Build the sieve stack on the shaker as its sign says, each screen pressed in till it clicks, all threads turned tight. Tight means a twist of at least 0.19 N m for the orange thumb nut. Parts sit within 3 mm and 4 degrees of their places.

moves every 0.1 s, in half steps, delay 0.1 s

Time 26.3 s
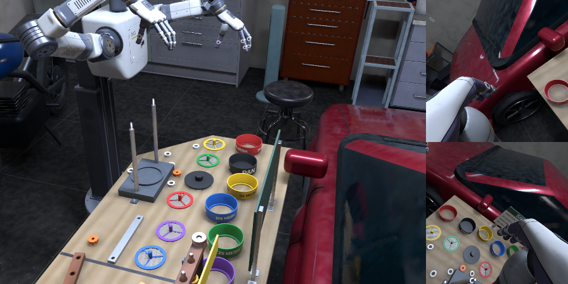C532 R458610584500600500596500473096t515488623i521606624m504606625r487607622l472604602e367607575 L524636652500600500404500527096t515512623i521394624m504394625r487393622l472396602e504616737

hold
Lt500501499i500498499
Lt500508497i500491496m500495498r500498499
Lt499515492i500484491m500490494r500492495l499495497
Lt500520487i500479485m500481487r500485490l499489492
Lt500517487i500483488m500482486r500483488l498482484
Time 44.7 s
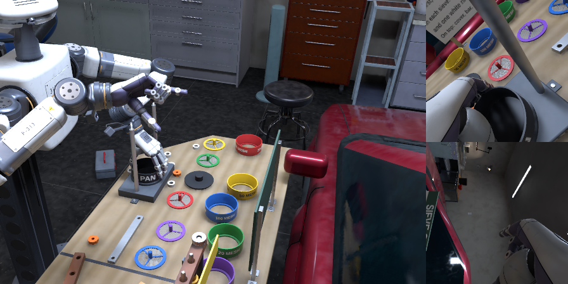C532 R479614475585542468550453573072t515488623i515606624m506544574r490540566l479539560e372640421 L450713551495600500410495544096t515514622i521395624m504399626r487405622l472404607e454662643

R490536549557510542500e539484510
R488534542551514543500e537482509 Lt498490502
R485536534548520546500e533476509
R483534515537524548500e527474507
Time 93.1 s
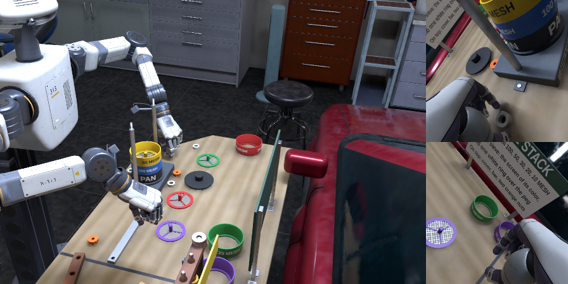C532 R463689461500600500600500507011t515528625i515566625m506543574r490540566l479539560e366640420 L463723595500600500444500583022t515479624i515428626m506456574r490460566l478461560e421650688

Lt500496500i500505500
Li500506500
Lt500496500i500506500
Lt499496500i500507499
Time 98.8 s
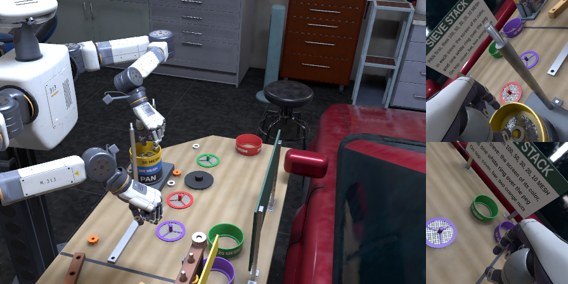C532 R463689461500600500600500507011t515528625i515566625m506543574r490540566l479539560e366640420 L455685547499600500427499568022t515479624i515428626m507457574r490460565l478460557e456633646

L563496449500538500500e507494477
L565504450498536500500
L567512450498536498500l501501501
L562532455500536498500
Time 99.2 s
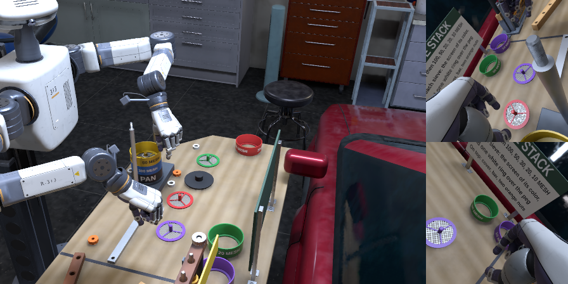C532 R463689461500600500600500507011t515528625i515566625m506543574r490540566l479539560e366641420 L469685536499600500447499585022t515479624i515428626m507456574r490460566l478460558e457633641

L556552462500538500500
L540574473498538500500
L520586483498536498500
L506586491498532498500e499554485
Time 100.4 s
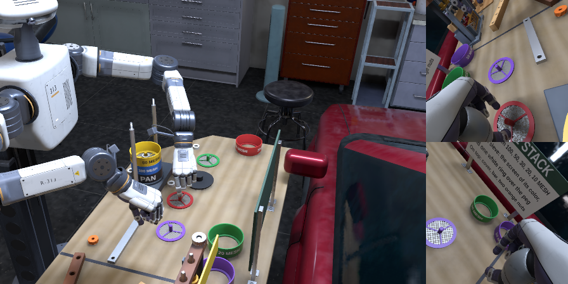C532 R463689461500600500600500507011t515528625i515566625m506543574r490540566l479539560e366640420 L479714527500600500493500600022t515479624i515428626m507456574r490460566l479461559e459653630

L502542500
L500542500t500495500i500507500
L502526500t500495500i501507500
L500514500t500496500i501507500
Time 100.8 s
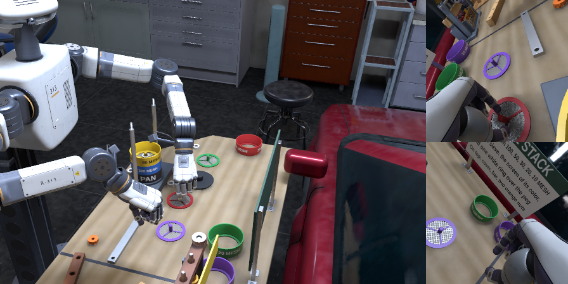C532 R463689461500600500600500507011t515528625i515566625m506543574r490540566l479539560e366640420 L480721527500600500492500600013t515473624i515435626m507456574r490460566l479461559e459657629

Lt500496500i501507500
Lt499496500i500507500
Lt499495500i500507500
L500500500t500495500i501507499
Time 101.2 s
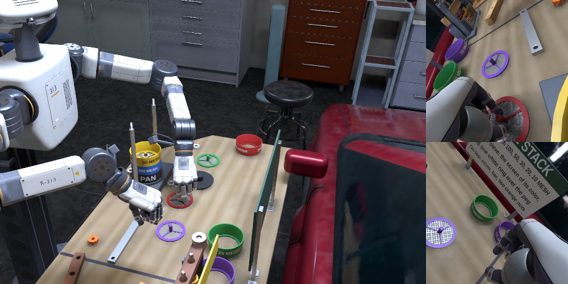C532 R463689461500600500600500507011t515528625i515566625m506543574r490540566l479539560e366640420 L480722527500600500492500600004t515469625i516443626m507456574r490460566l479461559e458658629

Lt500498499i501505498
Lt501493498i502509497m500500499r500500499l500499499
Lt501489496i502512495m500500497r500500497l500500497
Lt502487496l501500497
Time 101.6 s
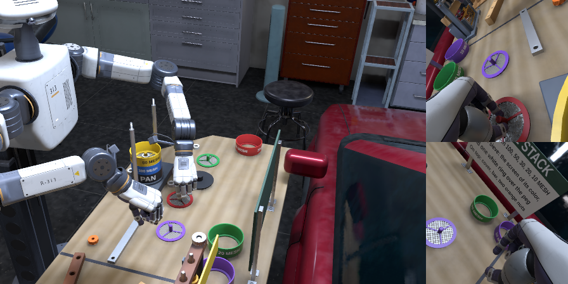C532 R463689461500600500600500507011t515528625i515566625m506543574r490540566l479539560e366640420 L480722527500600500492500600002t515468625i517446626m507456573r490460566l479461559e458658629

L500496500t502487496i502512496m500500497r500500497l501499497
L502482502m500500497r500500497l501499498
L509466508500496500500m500500497l500500498
L524460525500488500500i501513495m500500497r500500497l500500498
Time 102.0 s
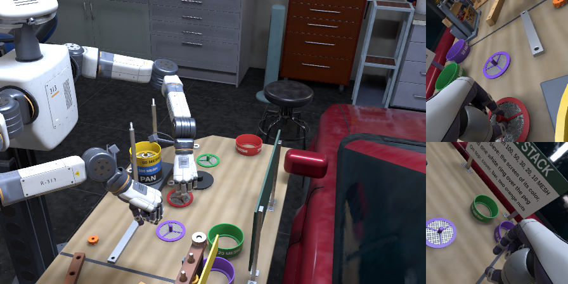C532 R463689461500600500600500507011t515528625i515566625m506543574r490540566l479539560e366640420 L480720528500600500492500600001t515467624i517446626m507456569r491460562l479460555e459657629

L542460547500478500500e499466536
L558458567500470500500m500500497r499500497l500499498
L565458574500466500500
L568462579500466500500m500500497r500499498l500499498
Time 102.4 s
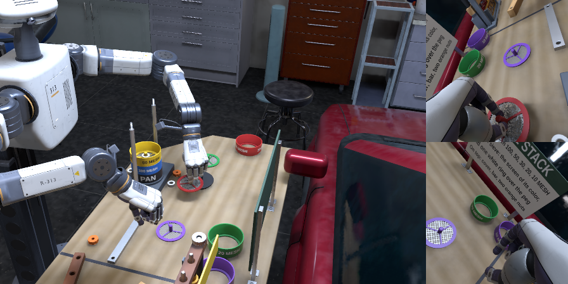C532 R463689461500600500600500507011t515528625i515566625m506543574r490540566l479539560e366640420 L490711539500600500475500597001t515467624i516446626m507456566r490460559l479460553e458651637

L570466581500464500500
L569472585502464500500
L567478585502464500500m500499499r500499499l500499499e483478544
L569484587500464500500e484478540
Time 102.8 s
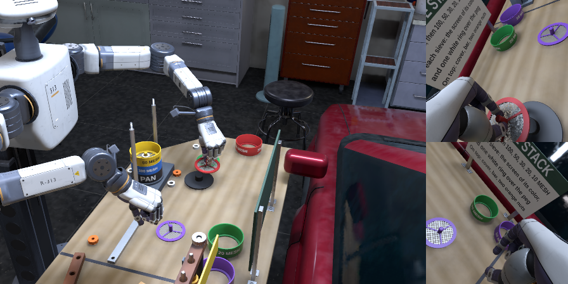C532 R463689461500600500600500507011t515528625i515566625m506543574r490540566l479539560e366640420 L504704556500600500450500587001t515467624i516446626m507456564r490459557l479459551e455647648

L569490587500464500500
L566496588500464500500r499499499
L568500591500462498500
L566508590502462498500
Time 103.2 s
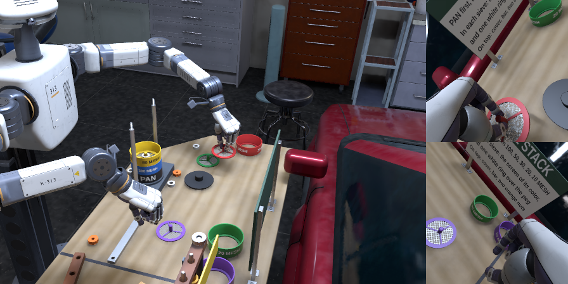C532 R463689461500600500600500507011t515528625i515566625m506543574r490540566l479539560e366640420 L519702575499600500429500570002t515467624i516446626m507455563r490458556l478458550e452644656

L564512588502462500500
L564516590500462500500e496500507
L562518588500464500500e497502504
L556516580500468498500e502504498
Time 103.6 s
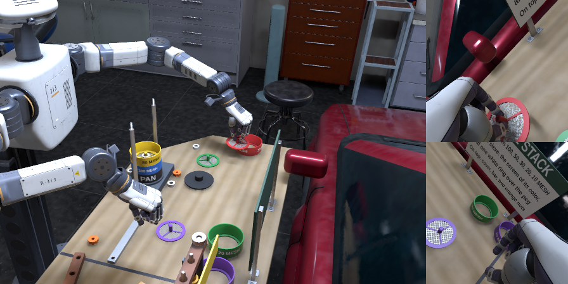C532 R463689461500600500600500507011t515528625i515566625m506543574r490540566l479539560e366640420 L533705594499600500412500547002t515467624i516446626m507455563r490458556l478458550e450645659

L546516566500472498500
L533510547500478498500
L524506533502484500500
L513502519502492500500
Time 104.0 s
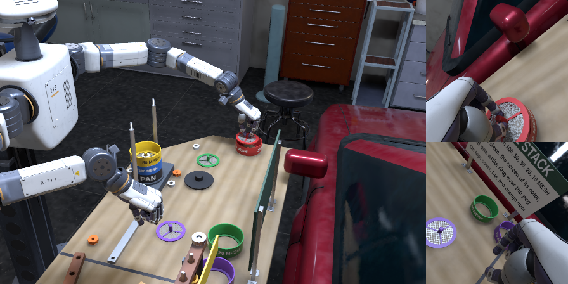C532 R463689461500600500600500507011t515528625i515566625m506543574r490540566l479539560e366640420 L542708607500600500405500530002t515467624i516446626m507455563r490458556l478458550e450646659

L505500507
hold
hold
L502510498497500493500
L502522498496500489500
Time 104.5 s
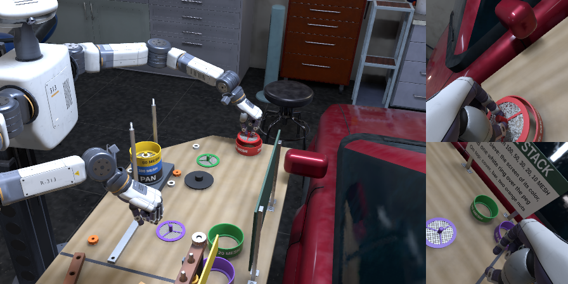C532 R463689461500600500600500507011t515528625i515566625m506543574r490540566l479539560e366640420 L543708609500600500404500528002t515467624i516446626m507455563r490458556l478458550e450646658

L500538502498500491500
L500546502
L500544500
L500536498
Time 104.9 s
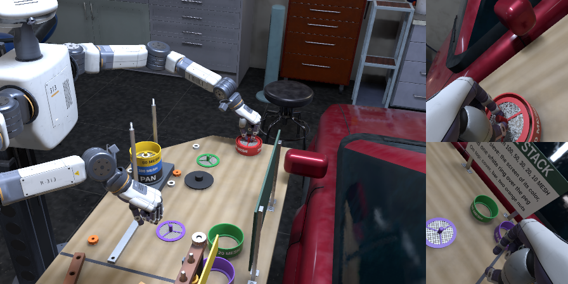C532 R463689461500600500600500507011t515528625i515566625m506543574r490540566l479539560e366640420 L544715609505600498404505527002t515467624i516446626m507455563r490458556l478458550e449650659

L500528498e504506493
L498522500
L500516500
L498520502
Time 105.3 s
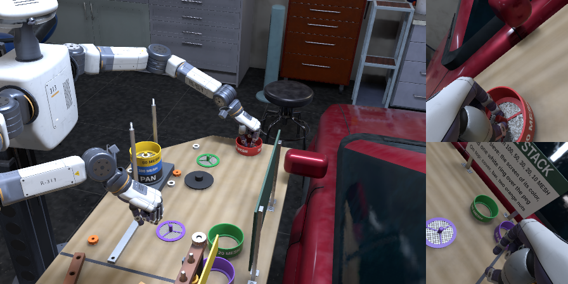C532 R463689461500600500600500507011t515528625i515566625m506543574r490540566l479539560e366640420 L544721609505600498404506527002t515467624i516446626m507455563r490458556l478458550e450652657

L500524500
L500528500
L500530502
hold
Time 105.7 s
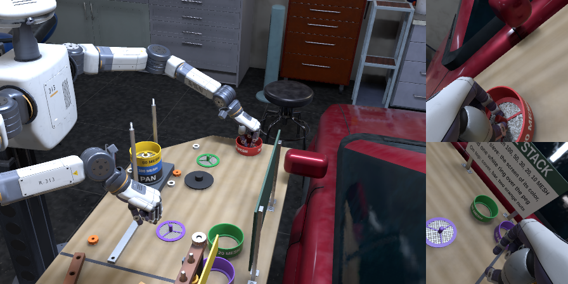C532 R463689461500600500600500507011t515528625i515566625m506543574r490540566l479539560e366640420 L544721609506600498404506527002t515467624i516446626m507455563r490458556l478458550e450653657

hold
L500512502
L498492500
L488468487500498500500t501490497r500499500
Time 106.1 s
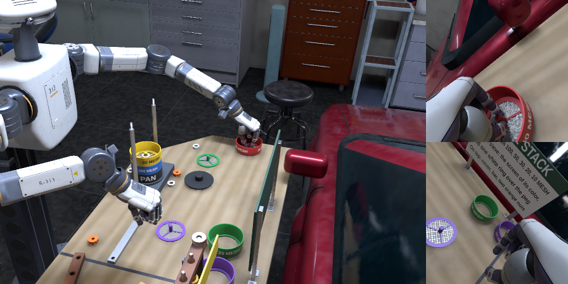C532 R463689461500600500600500507011t515528625i515566625m506543574r490540566l479539560e366640420 L544721609505600498404505527001t515466624i516445626m507455563r490458556l478458550e450653657

L473446472500494500500
L454434454500490500500
L443438440500488500500e495464513
L437444435502488502500
